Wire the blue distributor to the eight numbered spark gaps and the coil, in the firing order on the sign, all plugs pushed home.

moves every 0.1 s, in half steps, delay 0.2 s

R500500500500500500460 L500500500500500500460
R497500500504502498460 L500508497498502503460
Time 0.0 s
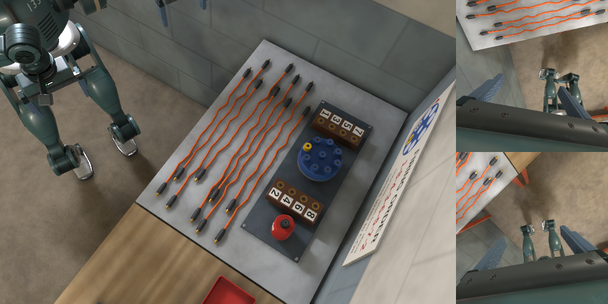C565 R406704377501600500416500446110e333662361 L477699447501600499416500446110e459661518

R493500499510506497460 L498522493494506508460
R485502496522514494460 L493548487488512516460
R476504494536522493460 L487574480480518525460
R471504492547530491460 L480592474472522534460
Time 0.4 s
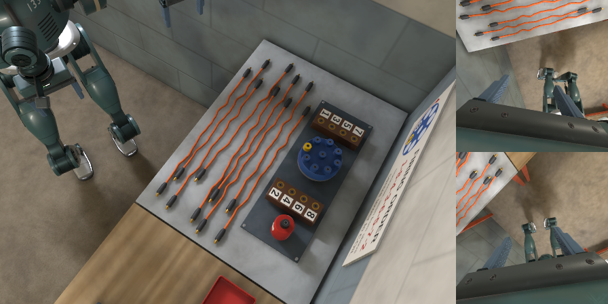C565 R404704377503600507413506451077e330664359 L476704445494600495414493450081e462666519

R472502491553534490460 L474598472466522537460
R475502490550532491463 L466588472467522533460e538668504
R483504489539528492500e466528482 L468568476473518525468e524666488
R490504490532524494500e461530485 L472550481480512520500e507636485
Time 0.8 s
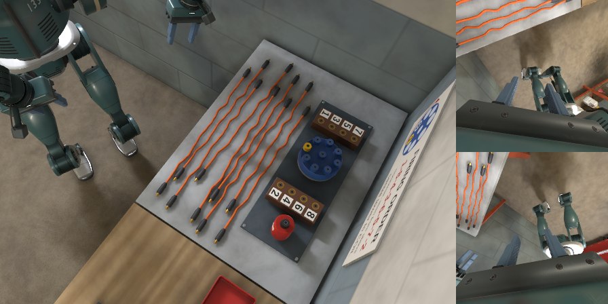C565 R398704375515590541406526478041e317675351 L471724440468592476413461470045e471695523

R492502491529522495500 L476546489481508518500e492610491
R494506488534526496500 L469544484478510518500e483596492
R499514482544536496500 L456556476473512522500
R508520473552546495500 L445558470468516526500
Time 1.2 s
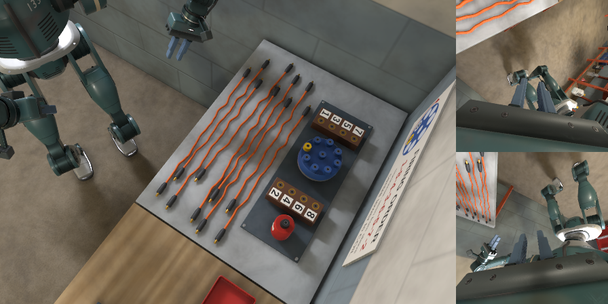C565 R397705372527577557405531503022e309682348 L465735436453581465417446485022e470721520

R517528468555550494500 L439550468467518523500
R527538465554552499500 L439538468470518520500
R537550463553554500500 L440528466472522514500
R547554463550556501500 L444518464474526508500
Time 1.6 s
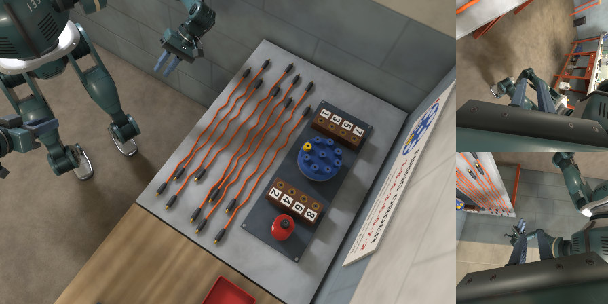C565 R400711366552551568415524547022e299695346 L453746429436562455427432509022e462741518

R554558463548558504500e484544501 L448508462476528502500
R558556464548558504500 L452502458478532496500
R560544468544560501500 L458494450480536487500
R558526474544560501500 L467486442483540477500
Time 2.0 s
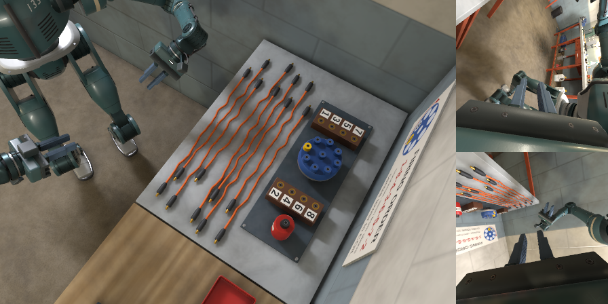C565 R411723358578529556443498582022e295706346 L441748421426553460433435536022e462749509

R551496479543560500500 L476480436486540469500
R545468484542560497500 L485476425488540463500
R529438485542558495500 L492472415491536455500e527450364
R513426483544558496500 L498472410494532450500e530418376
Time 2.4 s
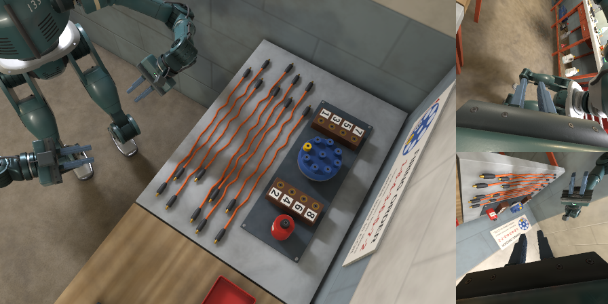C565 R423723353596515523482468593022e295708346 L436745406428566476437454562022e468747484

R495426474546558500500 L501478410495528448500e524402387
R481444465545558504500 L503488414499522449500e511404400
R470468454544560509500e499412517 L504498420504518450500e498408410
R460496447545560514500 L504506430505516451500e490414421
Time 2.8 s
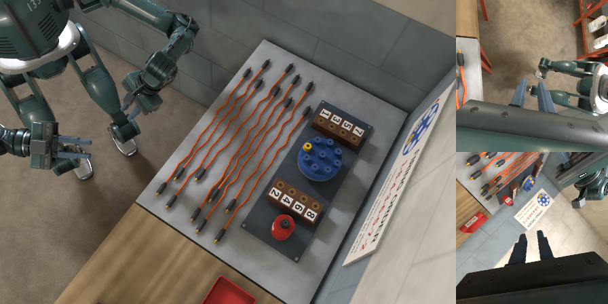C565 R423709348598513487519438577022e295689347 L435740388453588488440478577022e473728459

R452524441544560519500 L507518442505514454500e483426434
R448546437540562521500 L509528452507512458500e478436443
R440564436538562522500 L513534460509510459500e475450450
R435578437536562525500 L516538469511510460500e471470455
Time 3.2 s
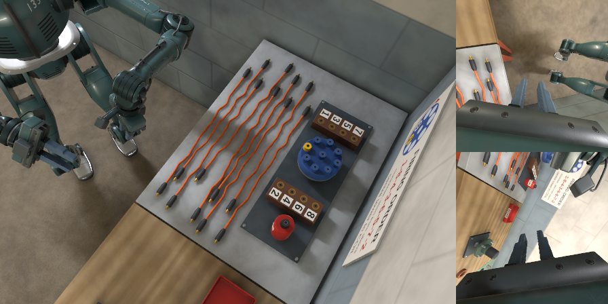C565 R413712336581534453554424537022e296676350 L437744375485599497444494583022e469712443

R430584443534562528500 L520542477512512461500e472472461
R424590454531564532500 L525544484514512463500e473474464
R418592462528564532500 L531542489514510463500e473490469
R414592471526564535500 L535540494514510463500e472496468
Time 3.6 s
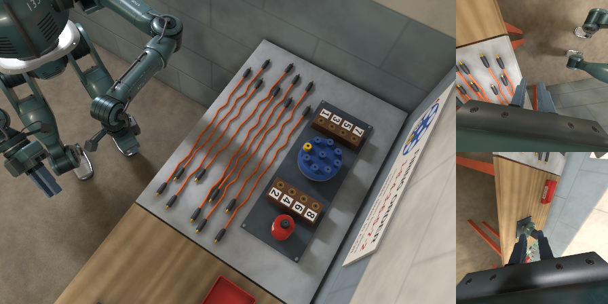C565 R398730324545562435574434488022e302674351 L441752369514599507450501587022e463705434

R409588483523562538500 L540540498517510462500e474486472
R411584497519560540500 L544538501515510464500e475486473
R410576506517560543500 L549532505517510462500e476500476
R414564517513558545500 L554524506517510462500
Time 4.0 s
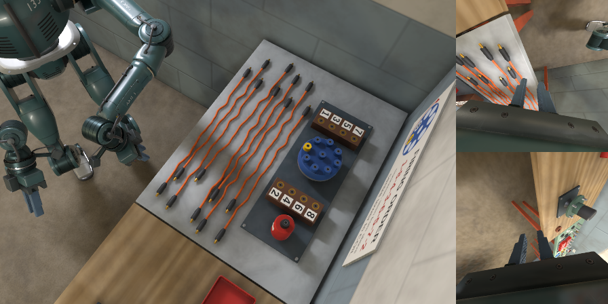C565 R379750319494578438573461444022e313677349 L450761369541590516458503591022e457703428

R417556529511558549500 L558520507517510462500
R425544538508554549500 L559514505517510462500
R438532541507546546500e558542504 L555508507516508467500
R452522536506536538500e546534505 L546502505514506473500
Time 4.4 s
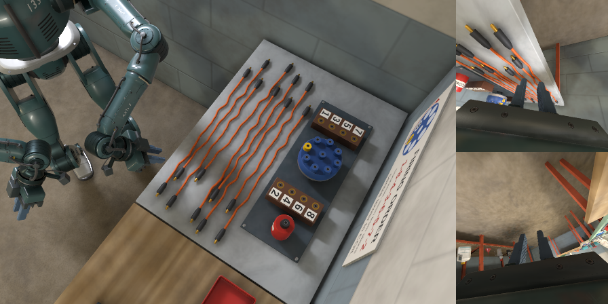C565 R362762324445572457551488415022e326686349 L462765370565572523465502594022e453705424

R469512527503524525500 L533500503507504481500
R482508517501514516500 L517500501504504488500
L507500501
hold
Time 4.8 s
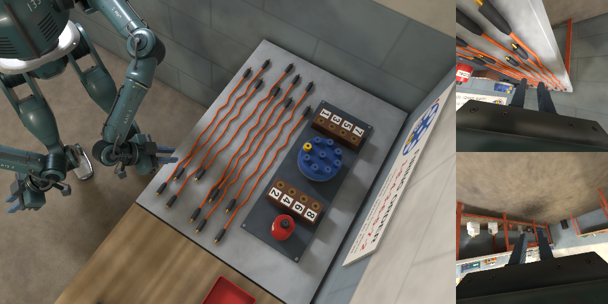C565 R354765330424559472534500406022e333691350 L469766371576559525468500595022e451706423

hold
hold
B501500502
B505501509
L500500500 B513501522
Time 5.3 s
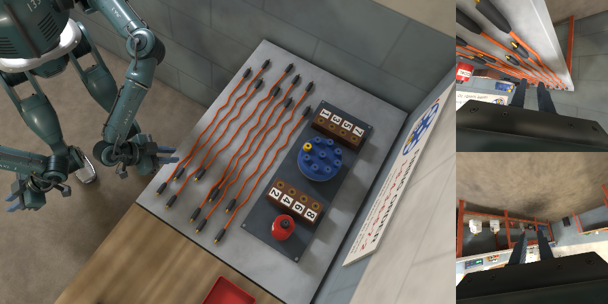C565 R354766331424559472534500406022e333692350 L470766371577559525469500595022e452706423

B521502535
B527503547
B532505557
B537506566
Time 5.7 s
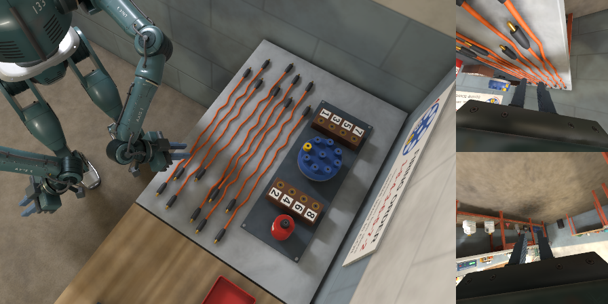C565 R372766325427559465543500410022e349692343 L483766377574559532460500592022e460706427

B541507572
B544507576
B544507577
B543507576
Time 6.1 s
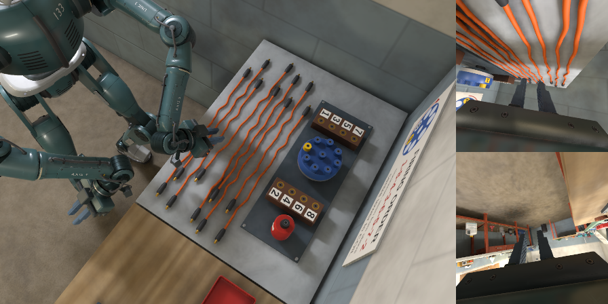C565 R412766321436559451561500420022e386692333 L510765395566559547442500581022e477706439

B541507573
B538506567
B533505559
B528504550
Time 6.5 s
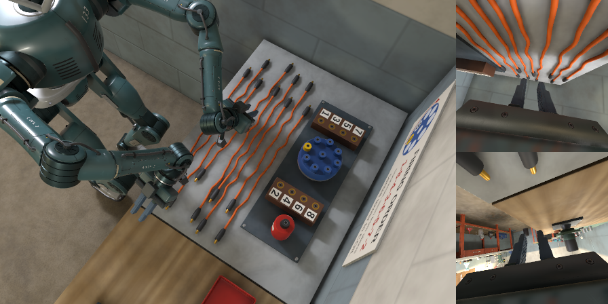C565 R454766325448559438576500435022e426692332 L534766418554559560425500567022e492706454

B522503539
B515501526
B508500514
B507500504
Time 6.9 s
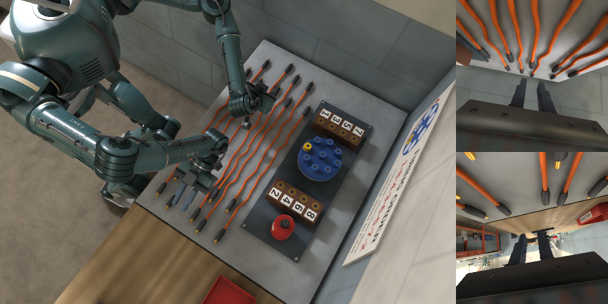C565 R477766332456559432584500445022e449692335 L545766434546559566418500557022e499706464

B517500500
B533500500
B546499500
B553499501
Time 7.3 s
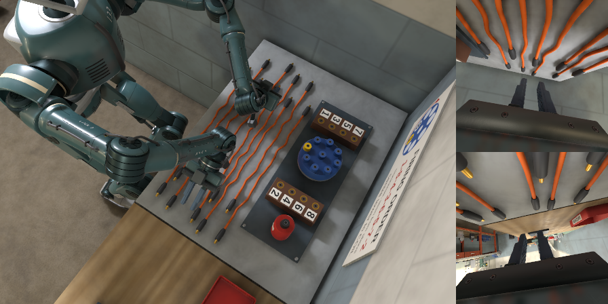C565 R484765330457559432584499446022e456692333 L551765432546559567417500556022e506706462

B552499501
B543500501
B528500500
B512500500
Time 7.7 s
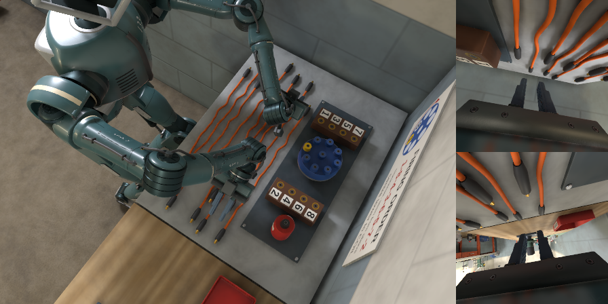C565 R505766322456559432584500446022e476692325 L572766425545559567417500556022e526706455

hold
hold
hold
hold
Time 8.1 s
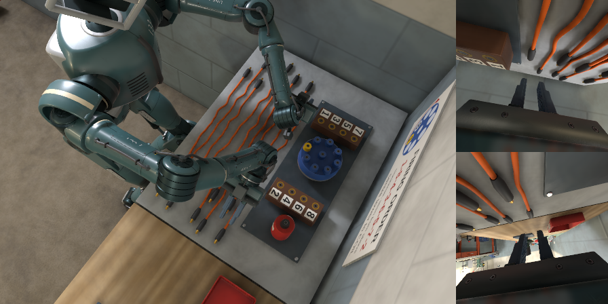C565 R507766321456559432584500446022e479692324 L574765424545559567417500556022e528706454

hold
hold
R501512498 L499512489
R502526497500502500500 L497526478500502500500
R502540491500504500500 L496542466
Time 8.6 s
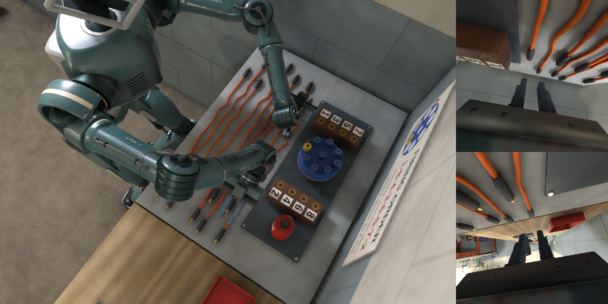C565 R508766321457559432584500446022e479692324 L574766424545559567417500556022e528707453

R500548487500506500500 L497548468500502500500
R492546478 L507546488500502500500
R484540472 L517540511
R481530473 L518530522
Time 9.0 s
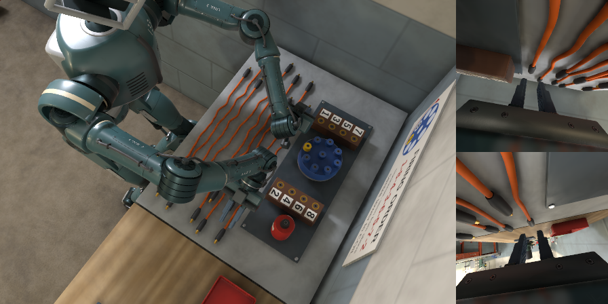C565 R508775319454559433582500443022e480699324 L574775418546559566418500557022e525714446

R484522478 L514522521
R489514484 L511514516
R492508491 L507508511
R495504496 L504504505
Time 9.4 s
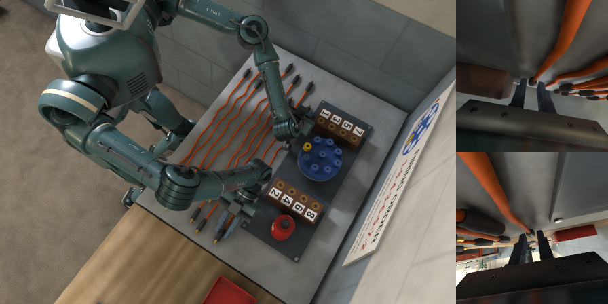C565 R504781314454559433582500443022e478701321 L577781422546559566418500557022e525717448

hold
hold
R500502497500500500478 L500502500500500500478
hold
hold
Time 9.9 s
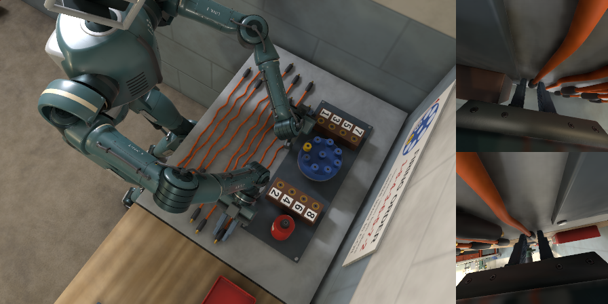C565 R504781313455559433583500444022e478702321 L578781423546559566418500557022e525717449

hold
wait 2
R499500502 L499500502
R499498502 L500498500
R498486499504500498500e493482492 L496490495496500502500
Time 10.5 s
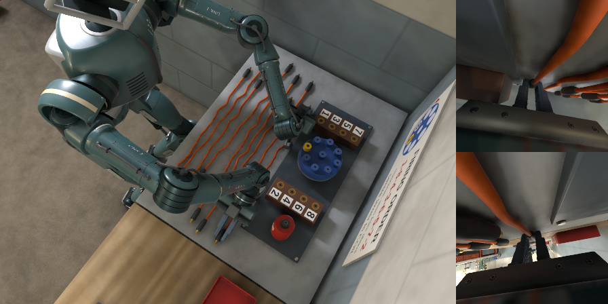C565 R504781313455559433583499444014e478702321 L578781423547559566418500557014e526717449

R496468495509502492500e478462476 L491476488488500503500
R492450491515502481500e459444455 L485464481475498503500
R489434489520504470500e432432437 L479452471460496502500
R489426484523506460500e408428429 L474446465448492498500
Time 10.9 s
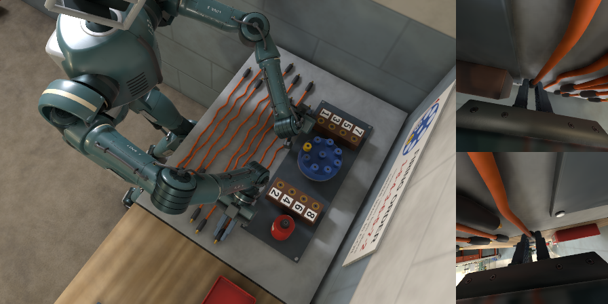C565 R503777312457564436582499443014e473695315 L577778421546563562418503557014e527713453

R491426483524508456500e391444428 L471446462439488494500
R493432487524510453500e384478431 L469452461435482493500e511474571
R497438490525512451500e384496438 L471456460433478491500e507482569
R501444496524514453500 L472460461435474493500
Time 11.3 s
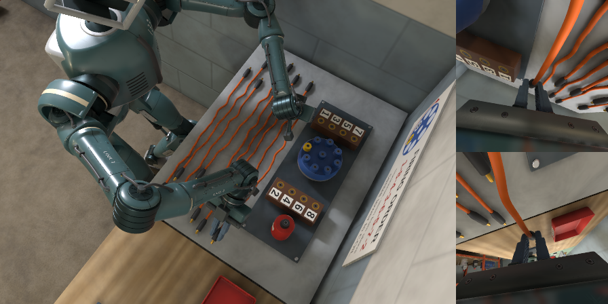C565 R501761309477584450577485438014e451683300 L571767414545582536415527546014e531705467

R508448503524518453500 L474464465436470494500
R515454517525520454500 L476468469440466496500
R522458530527520458500 L481470473441464498500
R535462547529522459500 L486472479442460500500
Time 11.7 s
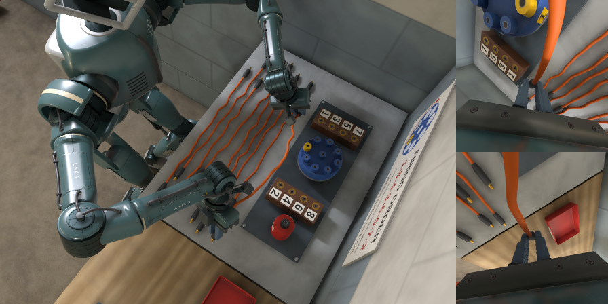C565 R501749308504595468561472426014e431684292 L565758406547588504412546510014e531706479

R547468564529524459500 L491478488445458506500
R558474582529526462500e515496504 L496482495448456508500
R567478597530526465500e537486511 L500484500453456509500e492516537
R575480606530524468500e559486518 L506488502457456513500
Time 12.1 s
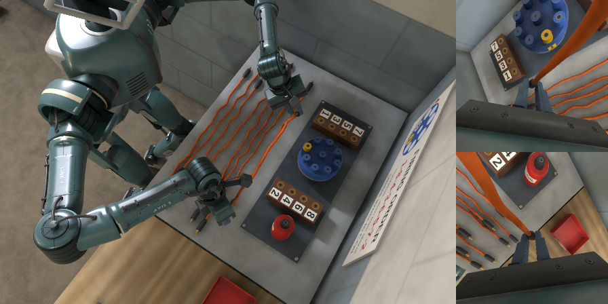C565 R509741320530594486539474412014e428685291 L563753402548586481415540465014e529711488

R578486608528524471500e571488522 L514490501461458515500
R582492604527524475500e582490531 L527494498466458514500
R588494598524524478500e591494540 L540494493471456511500
R589496584518526483500e595494551 L557498486478454508500
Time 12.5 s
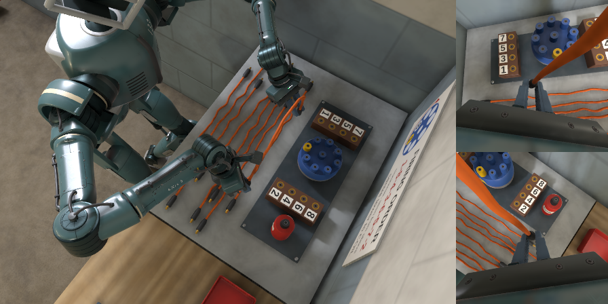C565 R525738343549587498517488402014e443682296 L565750402549582470430516430014e528714492

R589500568511530489500e595494561 L577500476485450506500
R587504547506528492500e585498563 L592502472492452504500
R588508527501524496500 L599508470497458500500
R585516508500518497500 L598514472498468499500
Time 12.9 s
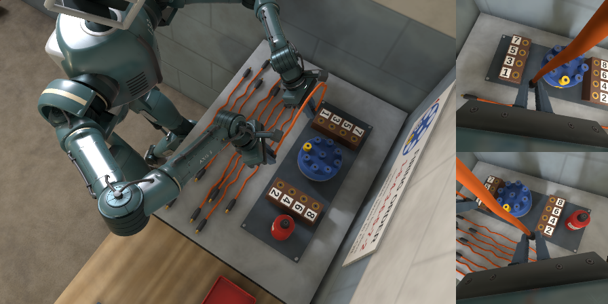C565 R544737360558582498497500400014e463681309 L579750399553581476458501409014e529715481

R579526496500510500500 L588524474500482497500
R571534489500504500500 L576530480
R563536488 L563536483
R553536488e528526526 L553534488
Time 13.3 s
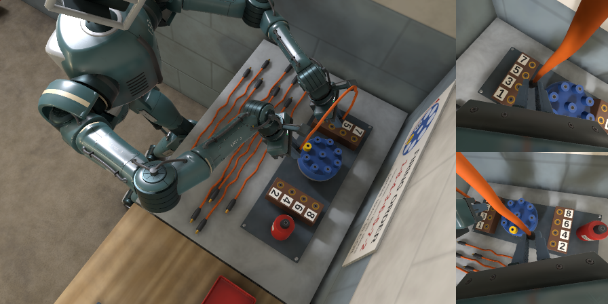C565 R561741362558581493486501401014e474686318 L598754393557581486478499403014e529716464

R541530489e523516526 L540530491
R529524492e515516517 L529522492
R518516496 L518514493
R508508499 L508506496
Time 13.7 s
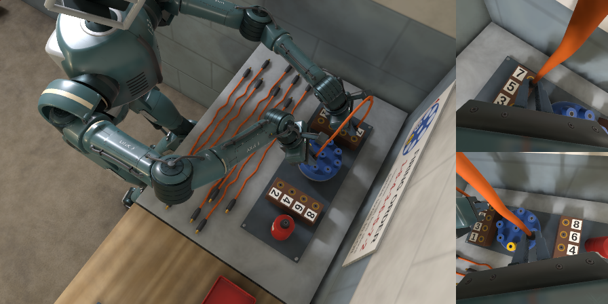C565 R572748361558581492486500401014e479691324 L609761391557581486477500403014e527716454

hold
hold
hold
L500500500500498500500
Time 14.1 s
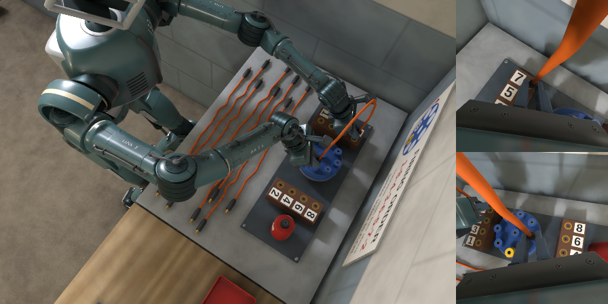C565 R573750361558581492486500401014e479692324 L610763391557581486477500403014e527716452

hold
R500502497 L503504500
R500508497 L504510501
R501514498 L503516500
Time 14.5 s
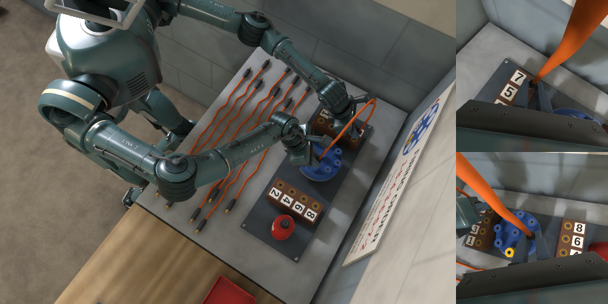C565 R573750360558581492486500401014e479692324 L610763391557581487478500403014e526716451

R500516500 L502520501
R500522500499500502500 L502524501502500501500
R498528499500500503500 L500530503502500504500
R497538498501500506500 L499542504502500507500
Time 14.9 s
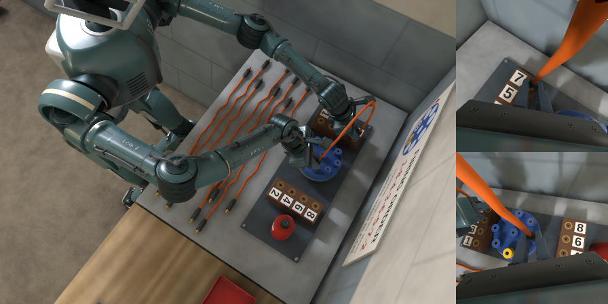C565 R573752360558581492486500401014e480693324 L611766391557581487478500403014e526718450

R497546498501500508500 L498550506
R497550498500500510500 L498554506504498508500
R497542498 L498548506
R497532498 L499536504504500508500
